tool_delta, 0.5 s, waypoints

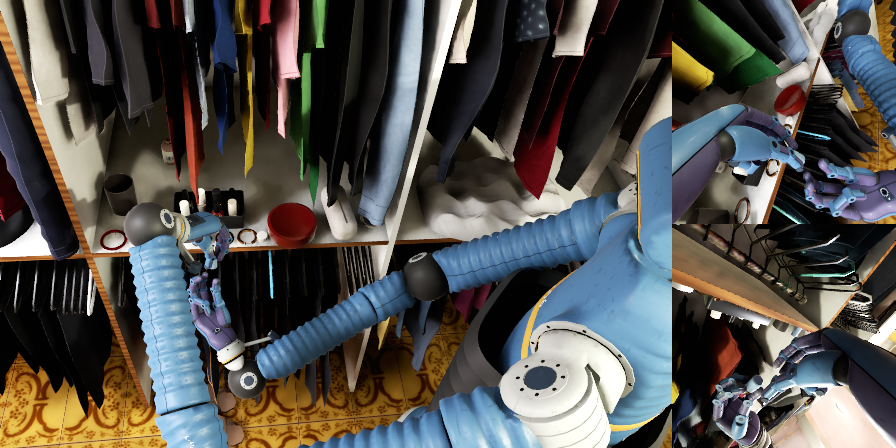R -178 1104 734, -14 -89 42, -74 38 55, 32, tips 15 18 145, 24 65 142, 6 65 142, -9 31 70. L -171 1046 756, 9 100 4, -57 9 -82, 14, tips 14 -28 145, 23 -55 141, 6 -59 142, -10 -36 57. Camera 2058, 7 77 64, 100 -9 0

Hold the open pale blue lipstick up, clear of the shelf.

R500500500500499500501t500500500i500499500m500500500r500500500 L500513506500500500486t500491499i500501500m500508496r500500500
